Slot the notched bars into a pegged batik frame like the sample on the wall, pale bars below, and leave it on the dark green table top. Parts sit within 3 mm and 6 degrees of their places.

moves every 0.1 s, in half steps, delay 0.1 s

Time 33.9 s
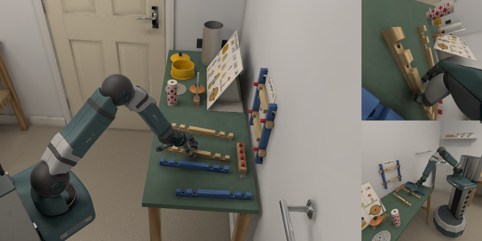C541 R518768509553584486525500597016t515525624i515566625m506545564e450647458

R500468500m500499507
R497452497m500501506
R487446495
R468444488500498500500
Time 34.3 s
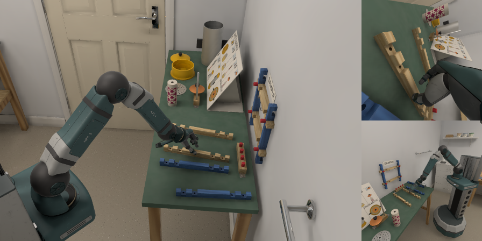C541 R518760509553584486525500597016t515525624i516569625m507543573e448643456

R440442476500496500500
R414450466500494500500
R393470458500492500500
R389496457500490502500
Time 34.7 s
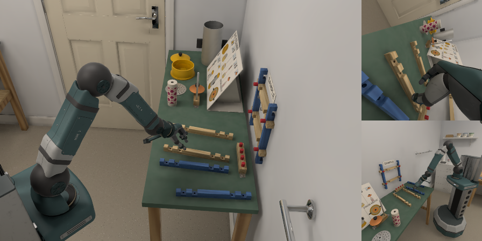C541 R503749504554584489521499598017t515525624i516569625m507544574e437632449

R397526459500490502500
R420544467500492502500
R449548481
R473538491500498502500
